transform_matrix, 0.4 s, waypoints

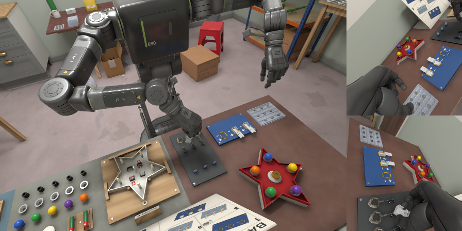R 447 -30 873, 0 0 -100, 66 75 0, 7, tips 15 32 124, 16 63 125, 7 44 66, -10 41 59, -21 41 54. L 398 330 953, 0 0 -100, -94 35 0, 17, tips 15 -24 124, 15 -70 126, 6 -43 74, -10 -40 66, -21 -39 60. Base. Camera 817 -205 1420, -65 20 -74, 37 93 -8
right matrix: -0.751 0.660 -0.005 0.447 0.660 0.751 0.002 -0.030 0.005 -0.002 -1.000 0.873; gripper: 0.007; thumb: 0.015 0.032 0.124; index: 0.016 0.063 0.125; middle: 0.007 0.044 0.066; ring: -0.010 0.041 0.059; little: -0.021 0.041 0.054
left matrix: -0.348 -0.937 -0.001 0.398 -0.937 0.348 -0.001 0.330 0.001 0.001 -1.000 0.953; gripper: 0.017; thumb: 0.015 -0.024 0.124; index: 0.015 -0.070 0.126; middle: 0.006 -0.043 0.074; ring: -0.010 -0.040 0.066; little: -0.021 -0.039 0.060
base: 0.000 0.000 0.000

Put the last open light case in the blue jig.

right matrix: -0.968 0.252 -0.004 0.462 0.252 0.968 -0.004 0.064 0.002 -0.005 -1.000 0.869; gripper: 0.000; thumb: 0.016 0.037 0.123; index: 0.016 0.058 0.124; little: -0.021 0.040 0.054
left matrix: -0.348 -0.938 -0.002 0.398 -0.938 0.348 -0.002 0.330 0.002 0.001 -1.000 0.952; little: -0.022 -0.039 0.059
